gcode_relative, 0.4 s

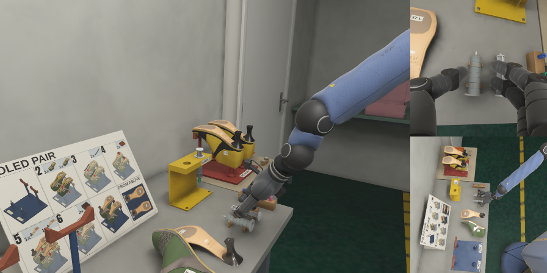R 765 159 929, 48 36 -80, 77 -61 18, 38, tips 0 -30 175, 15 31 178, -15 31 178. Base. Camera -11 377 1380, 95 -12 -28, -12 -99 2

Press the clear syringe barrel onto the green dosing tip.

G91 G1 X6.3 Y4.5 Z-30.7 A-3.4 B1.1 C-0.5 S37.5
M100 (thumb) 0.0 0.4 0.9
M100 (index) 0.0 -0.3 0.1
M100 (middle) 0.0 -0.3 0.1
